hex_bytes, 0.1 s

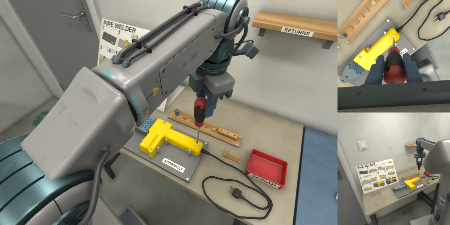R 83 343 327, -1 100 0, 38 0 -92, 32. Camera 567, -2 74 67, 100 3 0

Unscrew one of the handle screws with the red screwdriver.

7FA8068047F5807AD3CA8
